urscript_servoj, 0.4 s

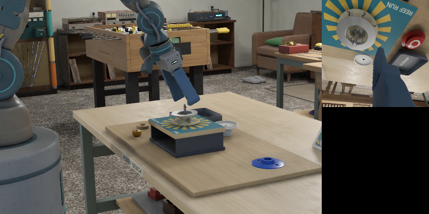R joints 0 15 127 21 18 -21, 530 27 151, 36 11 -93, -6 99 9, 90. Torso joints 145. Camera -70 -1352 460, 36 91 -22, 93 -37 -4
servoj([-0.0001, 0.2663, 2.2088, 0.3662, 0.3104, -0.3692])
rq_move(1)
set_torso([0.145])

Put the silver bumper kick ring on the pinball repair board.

servoj([0.0024, 0.3360, 2.2343, 0.5146, 0.2256, -0.5260])
